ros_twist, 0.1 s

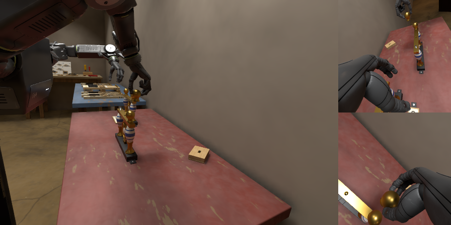R 444 14 270, -22 -3 -98, 95 22 -22, 30, tips 12 15 104, 19 58 104, 4 57 101, -8 34 56, -18 33 50. L 369 424 277, -22 -19 -96, -64 77 0, 58, tips 12 -4 104, 20 -74 105, 5 -74 105, -8 -34 56, -18 -33 50. Camera 336 -674 386, 33 91 -27, 94 -32 7

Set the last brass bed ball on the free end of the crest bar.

right_twist: {linear: {x: -0.075, y: 0.215, z: -0.006}, angular: {x: 0.01, y: 0.01, z: 1.09}}
right_gripper: {position: 0.014}
right_thumb: {thumb_x: 0.000, thumb_y: 0.000, thumb_z: 0.000}
right_index: {index_x: 0.000, index_y: 0.000, index_z: 0.000}
right_middle: {middle_x: 0.000, middle_y: 0.000, middle_z: 0.000}
right_ring: {ring_x: 0.000, ring_y: 0.000, ring_z: 0.000}
right_little: {little_x: 0.000, little_y: 0.000, little_z: 0.000}
left_twist: {linear: {x: 0.000, y: 0.000, z: 0.000}, angular: {x: 0.00, y: 0.00, z: 0.00}}
left_gripper: {position: 0.058}
left_thumb: {thumb_x: 0.000, thumb_y: 0.000, thumb_z: 0.000}
left_index: {index_x: 0.000, index_y: 0.000, index_z: 0.000}
left_middle: {middle_x: 0.000, middle_y: 0.000, middle_z: 0.000}
left_ring: {ring_x: 0.000, ring_y: 0.000, ring_z: 0.000}
left_little: {little_x: 0.000, little_y: 0.000, little_z: 0.000}
